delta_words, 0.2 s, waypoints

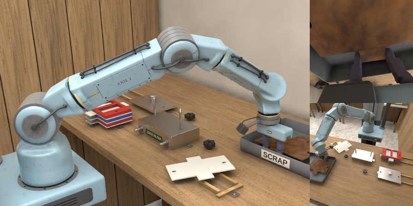R 315 607 1189, 0 100 -1, 57 -1 -82, 43. Base. Camera 634, -2 35 94, 100 5 0

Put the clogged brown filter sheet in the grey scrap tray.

R right 1 down 11 tipaway 0 close 9
